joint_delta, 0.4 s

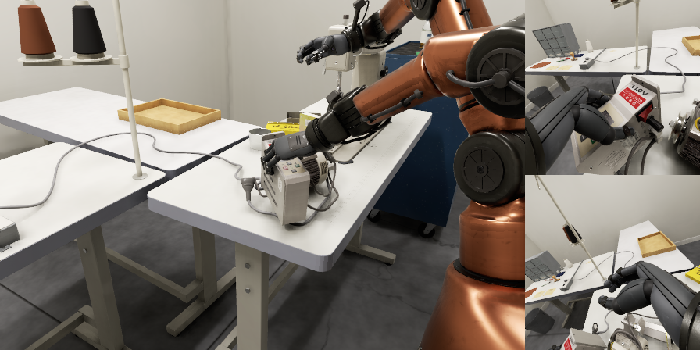R joints 80 15 -22 79 78 87 -30, 180 -668 329, 79 49 -36, 48 -87 -13, 15, tips 12 25 104, 20 53 105, 5 53 105, -8 33 55. L joints -65 70 11 73 97 -32 -41, 289 -474 144, -7 -61 -79, -100 10 1, 48, tips 18 -10 104, 16 -72 105, 3 -70 106, -11 -68 102. Torso joints 9. Camera 524 257 471, -23 -88 -42, -97 25 1

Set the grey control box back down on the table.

R501500500500500501499501t501500500i500500500m500500500r500500500 L505547512412521467404485t501456484i501529494m501516497r499507499
